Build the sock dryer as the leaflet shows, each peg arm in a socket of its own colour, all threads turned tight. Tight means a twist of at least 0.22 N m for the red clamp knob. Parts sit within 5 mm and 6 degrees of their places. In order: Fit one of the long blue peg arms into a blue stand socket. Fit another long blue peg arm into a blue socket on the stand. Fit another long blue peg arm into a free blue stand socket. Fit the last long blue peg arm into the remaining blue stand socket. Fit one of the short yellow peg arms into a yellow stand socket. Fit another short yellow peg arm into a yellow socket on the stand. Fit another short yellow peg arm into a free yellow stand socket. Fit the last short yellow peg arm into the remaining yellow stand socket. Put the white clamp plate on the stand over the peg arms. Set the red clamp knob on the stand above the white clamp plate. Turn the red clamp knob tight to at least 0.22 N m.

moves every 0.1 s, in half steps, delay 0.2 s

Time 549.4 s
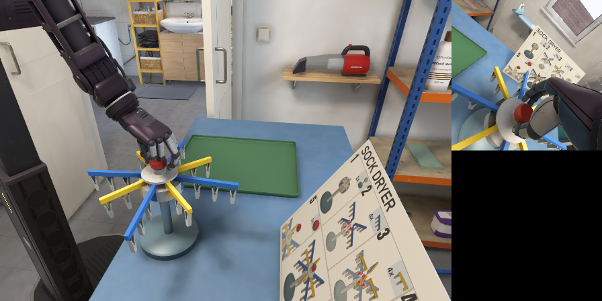C532 R466585377500600500596500473038t512514604i520565605m505565606r492534555l482533550e420479377

R503498503500502500500i500495500m500499500
R501498503t500499500i500494500
Rt501504499i500499499m500498499
Rt501511498i499497499m500495498r500501498l501500499
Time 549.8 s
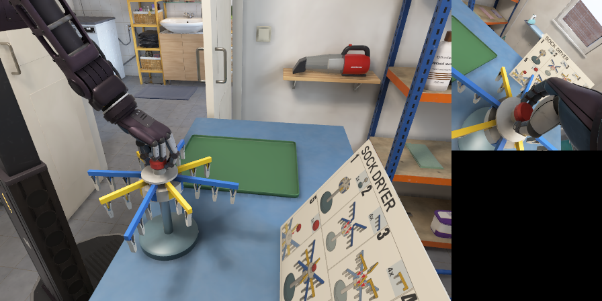C532 R466585377500600500598500482030t512517605i520559606m505559606r492534555l482533550e417480376

Rr500500497l501500498
Rt501511498i499495499
R501498504500516500500t501511498i499494499m500495499r500500498l501500498
R501498503500546500500t501512498m500494499r500500498l500500498
R503498503498576499500r500500498
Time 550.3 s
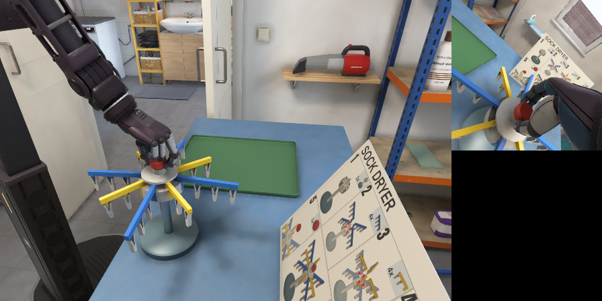C532 R466585377500600500598500481028t512518604i520559605m505559605r492534553l482533548e417480376

R501498503498596499500t502513497m500494498r500500498l500500498e581492536
R499500502497608501500t503516496i499494498r500500498
R499500502499612502500t503518496i499493498m500493497r500500498l500501498
R499498504500614500500r500500498
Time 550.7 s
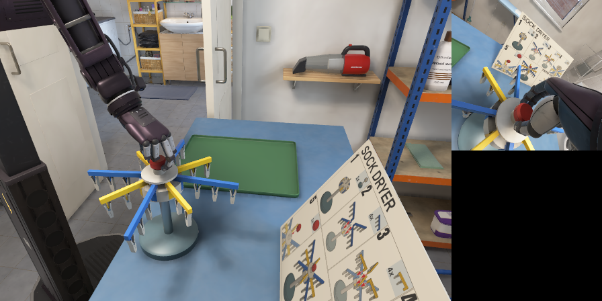C532 R466585377500600500580500440028t511518605i520557605m505558606r492534551l482533546e429478381

R499498504498614499500r500501498l500501498
R499498504498612499500
R499498504500612500500e524532510
R501498504500606500500
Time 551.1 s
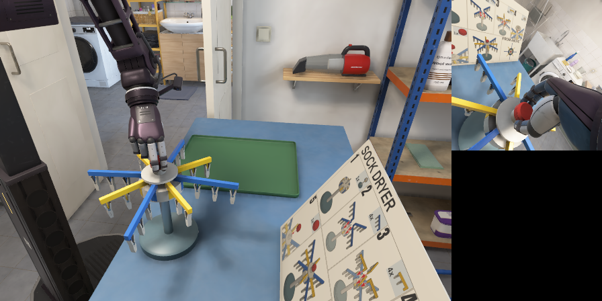C532 R466585377500600500516500401027t512519604i520558605m505558605r492534549l482534544e438480386

R501498504500594500500
R501498504500566500500t501508498i499496499m500496499
Rt500499500i500499500m500499500
Rt500497500i500502500m500502500
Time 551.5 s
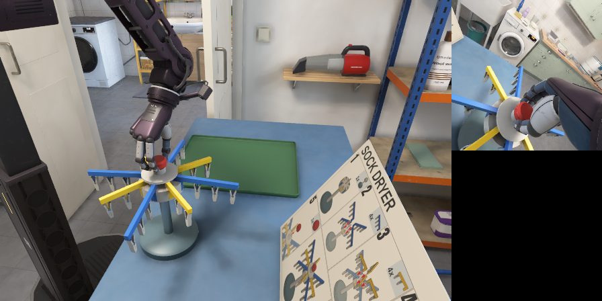C532 R466585377500600500446500416027t512519604i520558605m505559605r492534548l482534543e443486388

Rt500495500i500503500m500503500
R499500504500482500500t501494500i500506500m500505500r500500502l500500501
R499500504500452500500t501496500i499506499m500505499l501498502e488494492
R497498501500424500500i499504500m500503500r500499505l500499504
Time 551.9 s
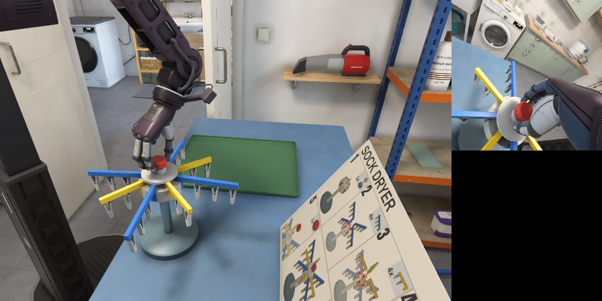C532 R466585377500600500435500424032t512517604i520561606m505562606r492534548l482534543e443487388

R499498502500402500500i500501500m500501500r500499503
R497498501500392500500i500499500l500500502
R499500504500388500500t500501500r500500502l500500501
R499498504500388500500l500500501e471478487
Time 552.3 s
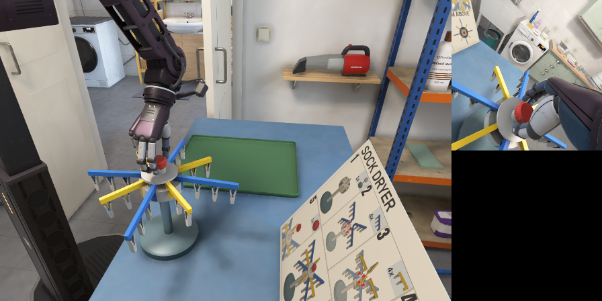C532 R466585377500600500476500403041t512513604i520566605m505566605r492533552l482533546e440483387

R499498504500388500500l500500501
R499498504501390498500r500500502l500500501
R499500504503388499500l500500501
R499498502502394501500l500500501e420506462
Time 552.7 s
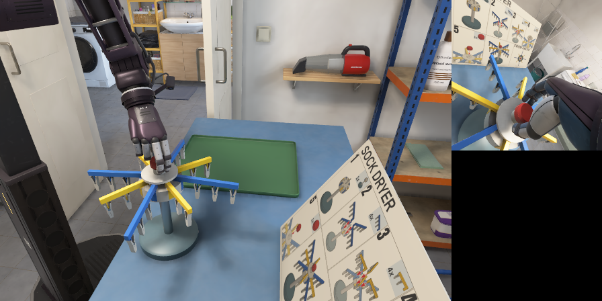C532 R466585377500600499551500414039t512514604i520565605m505566605r492533554l482533548e435478384

R497498501500406500500l501500502
R496500501500434500500t500505500i500495500m500495500
R496500501500468500500
Rm500495500
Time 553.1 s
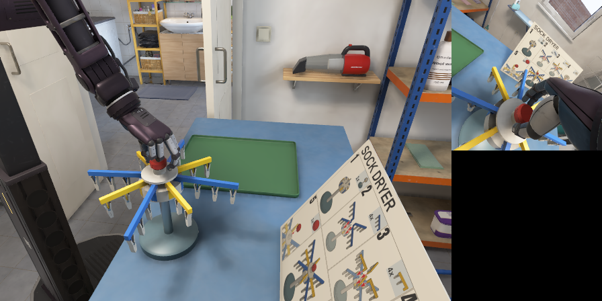C532 R466585377500600500595500469039t512514604i520565605m505566605r492533555l482533549e421479378

Rt500504500i500496500m500495500
Rt500499500i500496500m501495500
Ri500496500m501497500
R499500502t501503499i500499500m500498499
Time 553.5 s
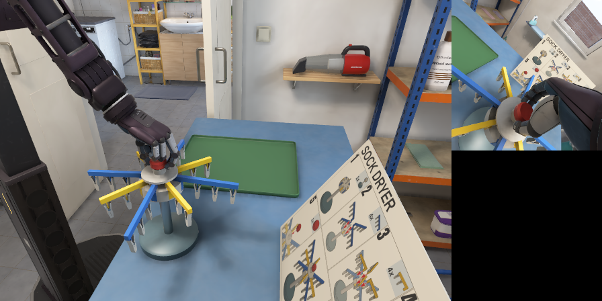C532 R466585377500600500599500483031t512517605i520560605m505560606r492533555l483533550e416480376

Rt501511498i500498499m500496498r500501499l500500499
Rt502517496i499495498m499493497r500500497l500500498
R499498504498506499500t502518496i499493498m500492497
R501498504498530499500l500500498
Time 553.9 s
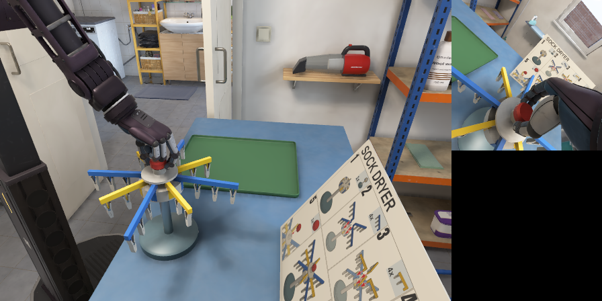C532 R466585377500600500599500483029t512517604i520559605m505559605r492533555l483533550e416480376

R503498503500560500500t501516496r500500498l500500498
R503498503500588500500r500500498
R501498503500604500500r500500498l501500498
R499500502497610501500
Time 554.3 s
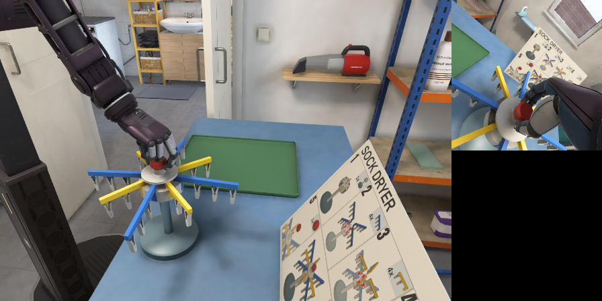C532 R466585377500600500593500464027t512519604i520558605m505558605r492533552l482533547e422479378

R499500502497612501500t504517496r500500498l500500498
R499498504498614499500
R499498504500614500500
R499498504500614500500r499501499l500501499
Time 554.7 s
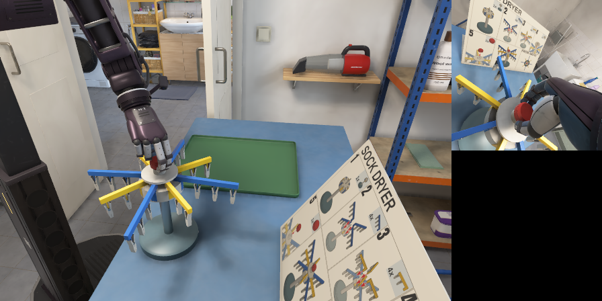C532 R466585377500600500546500411027t511519604i520558605m506558605r492533550l483533545e434479384

R499498504500610500500
R501498504500602500500
R501498504500584500500t502512497i499495499m499494498r500501499l500500499
R501498504500550500500t501504500i500498500m500498500r501500500l500499500
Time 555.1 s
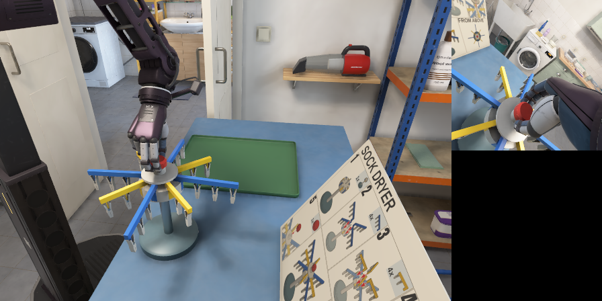C532 R466585377500600500471500404027t512519604i520558605m506559605r492534549l482534544e440484386

Rt500498500i500501500m500501500e504512501
Rt500496500i500503500m501503500r500499501l500500501
R499500504500492500500t500495500i500504500m500504500
R499500504500466500500
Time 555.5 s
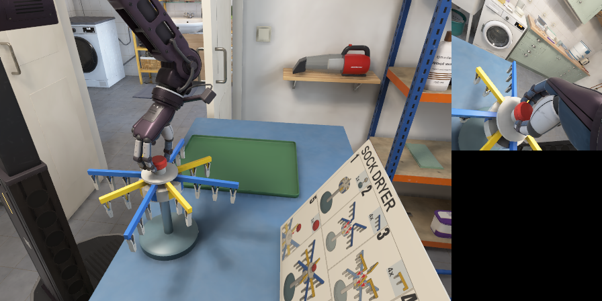C532 R466585377500600500436500423029t512518604i521560605m505560606r492534548l482533544e442487388

R499500504500438500500m500503500
R499498502500412500500t501499500i500502500r500500502l500500501e485478493
R499498502498396499500r500501504l500500503
R499498502500390500500i499501500e474474488
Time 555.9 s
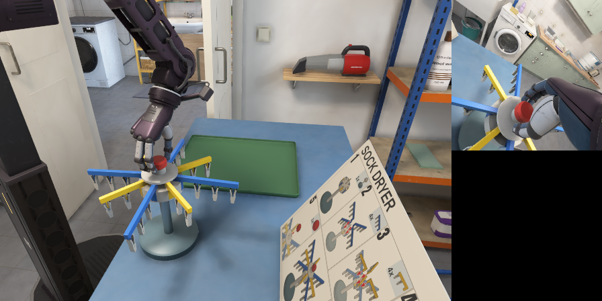C532 R466586377500600500454500411037t512514604i521563605m505564606r492533549l482534545e441486387

R499498504500388500500r500500503l500500503
R499498504500386500500
R499498504500386500500r500500502
R499498502500388500500r500500502l501499502
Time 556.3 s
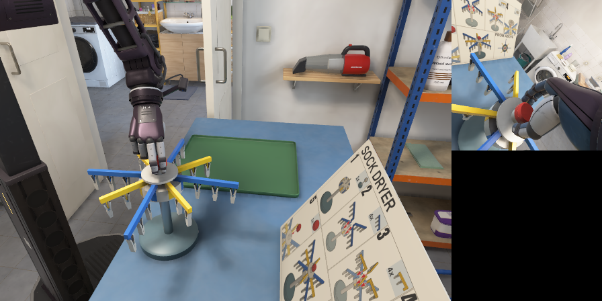C532 R466585377500600500525500403039t513514604i520565605m506565606r492534553l482534548e437480385

R499498502503390499500
R497498501503400499500
R496500501500418500500t500505500i500495500m500494500
R496500501498450499500
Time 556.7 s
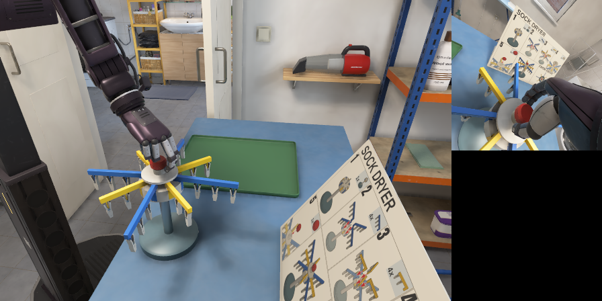C532 R466585377500600500586500449039t513514604i520565605m506565606r492534555l482533550e428478381

Rm500494500
R501498503500498500500t500504500i500495500m500494500
Rt500502500i500499500m500498499
R501498503500502500500t501508498i500497499m499496498r500500499l500500499
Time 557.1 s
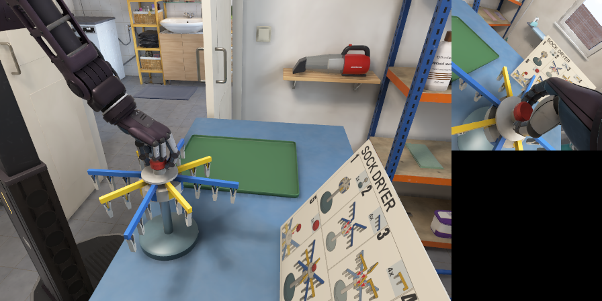C532 R465585377500600500599500486031t513517604i520561605m506560606r492534555l482533550e416480376

Rt501514497i500496499m499495497r500500497l500500498
Rt501516497i499494499m500493498
Rt501516497i499493499m500492498l501500498
R501498504r500500498l501500498
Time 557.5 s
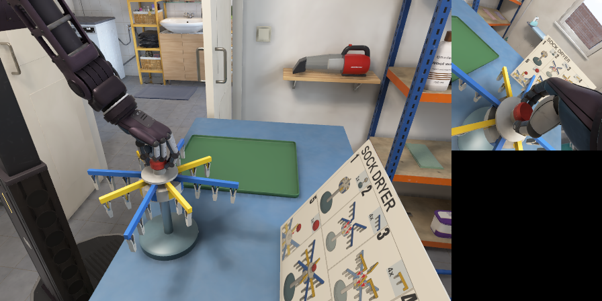C532 R466585377500600500599500485029t513518604i520559605m505559605r492534554l482533549e416480376

R501498504500516500500r500500498
R501498504500546500500r500500498l500500498
R503498503500576500500t502516496r500500498l500500498
R501500503500598500500t503517495i499493498r500500498
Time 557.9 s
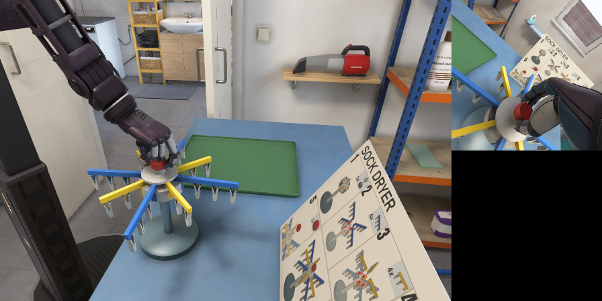C532 R466585377500600500597500478028t512518605i520558605m505558605r492534551l483533547e418480376

R501500503498608499500r500500498l500500498
R499500502497612501500t504518495
R499500504497612501500t505517496r499501498l500501499
R499500504500614500500
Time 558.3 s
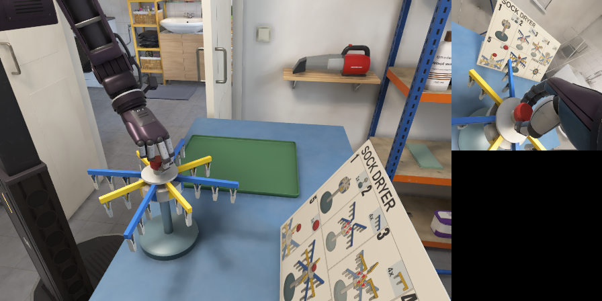C532 R466585377500600500563500422027t511518604i520558605m505558605r492533549l482533544e431478382

R499498504500614500500
R499498504500614500500
R501500504500606500500
R501498504500596500500r500501499l500501499
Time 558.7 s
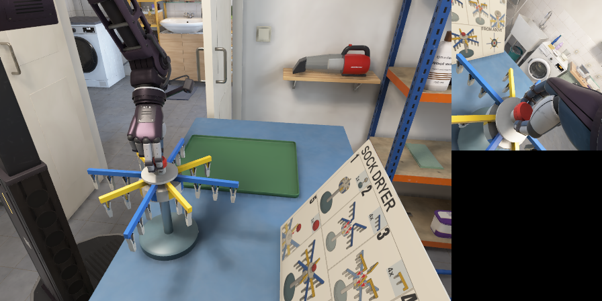C532 R465585377500600500491500400027t512518604i520558605m505558605r491534548l482534544e439482386

R500498506500568500500t502509498i500496499m500496498r500501500
Rt500499500i500499500m500499500r500499500l500499500
Rt500497500i500502500m500502500r500499500l500499501
R501498504t500495500i499504500m500504500
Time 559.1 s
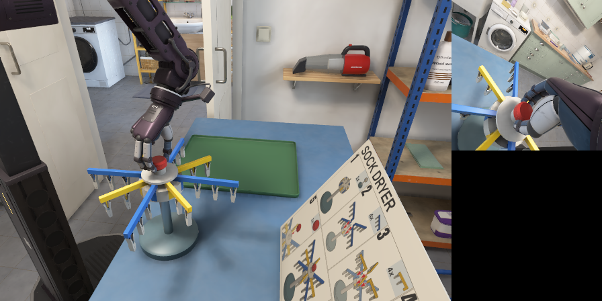C532 R465586377500600500439500421028t513519604i520559605m505559605r492535547l482535543e443486388

R501500504500482500500t500495500i500505500m500506500r500500501l500500501
R501500503500454500500t500497500i500505500r500500503l500500503
R499498502500424500500i500502500m500503500r500501505e482482490
R497498501500402500500r500500505l501499505
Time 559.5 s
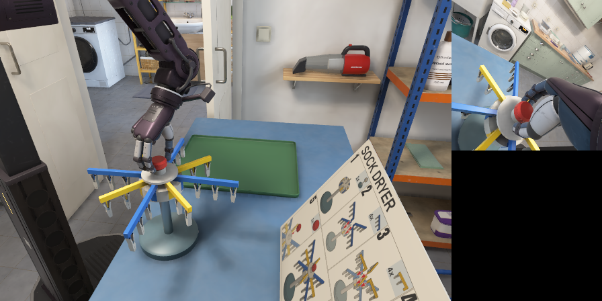C532 R466586377500600500444500417038t512514604i520564605m505564606r492534548l481534544e443486388

R497498501500392500500
R497498501500388500500r500499503
R499498504500388500500r500500502
R499498504500390500500l500500501e464484482
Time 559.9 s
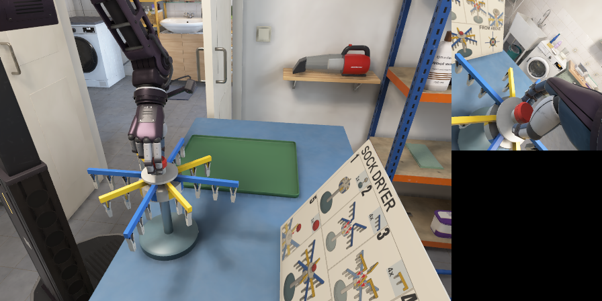C532 R466586377500600500508500400040t512513604i520565605m505566606r492534553l482532549e440482386

R501500504501388498500
R499498502501388498500
R497498501500394500500e414508460
R497498501500406500500
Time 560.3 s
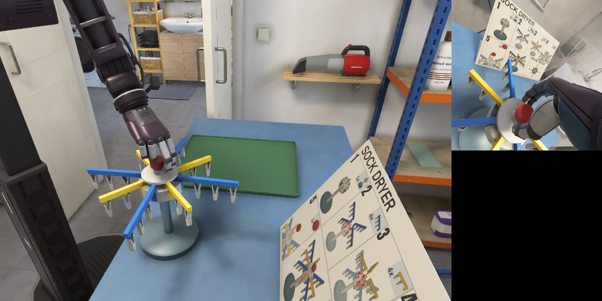C532 R466586377500600500575500434040t512513604i520565605m505566606r492534555l482532550e433478383

R496500501500434500500t500505500i500495500m500494499
R496500499500468500500
Ri500495500
Rt500504500i500495500m500495500
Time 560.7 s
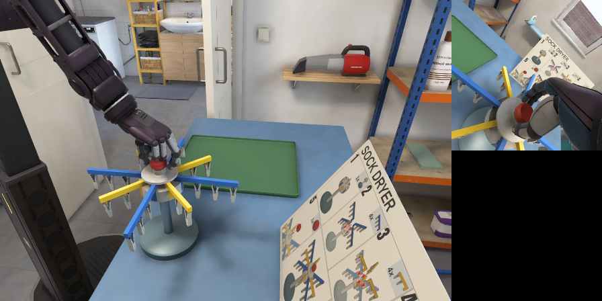C532 R465585377500600500599500485036t512515604i520563605m505563605r492534555l482532550e417480376

R501498503500502500500t500499500i500495500
Ri500499500m500501500
Rt501507499i500498499m500499499l500500499
Rt502514497i499496498m500496498r500500498l501500498
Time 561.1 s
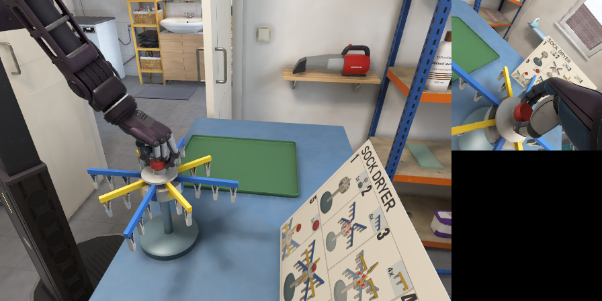C532 R466585377500600500599500486030t512516604i520559606m505559605r492534555l482532550e415481376

Rt502518496i499493498m500493498
R501498504500506500500t501516496i499492498r500500497l501500498
R503498505500530500500i499491498m499492498l501500498
R503498505500560500500r500500498
R503498503498588499500t503516497r500500498l500500498
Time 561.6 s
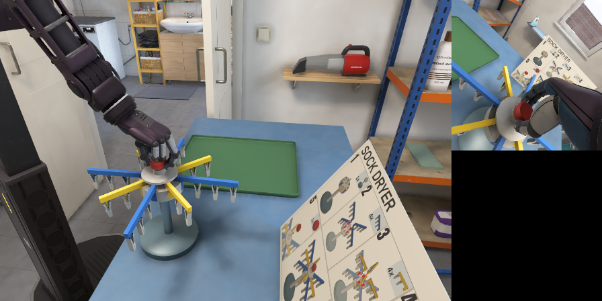C532 R465586377500600500599500484028t512519604i520559605m506559605r492534553l483532548e416481376

R501498503498604499500m500493498r500500498l500500498
R499500502498612499500
R499500502499614502500t505517496i499494499m500494498r500500498l500501498
R499500504499612502500
